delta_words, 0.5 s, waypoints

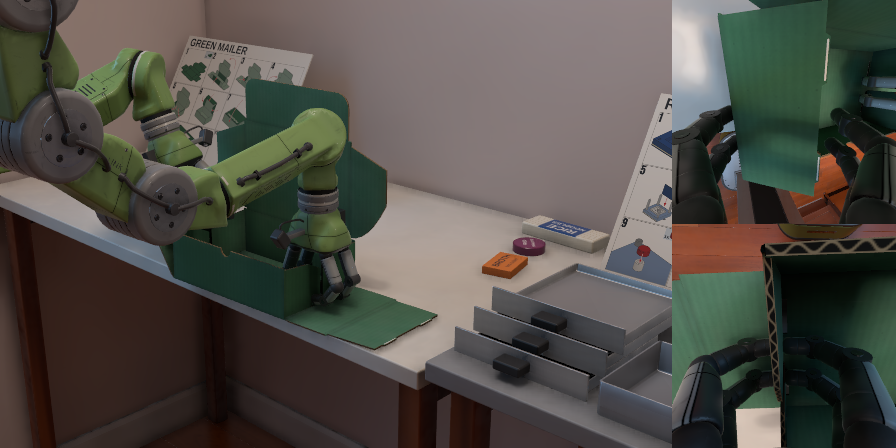R -28 590 1347, 0 100 0, -74 0 67, 0, tips 18 -9 128, 18 6 128, -18 7 129, -18 -8 129. L -226 509 1489, 35 92 -18, 66 -38 -64, 97, tips 19 57 147, 18 -57 146, -18 -55 147, -18 56 147. Base. Camera 1373, 0 33 95, 100 1 0

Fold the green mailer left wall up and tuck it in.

R left 2 down 11 near 2 tipaway 0 open 1t500518488i500474479m500473479r500527479 L right 20 up 17 near 16 tipnear 2 tipright 2 close 21t500487500i500515501m500513501r500486501 B500500500
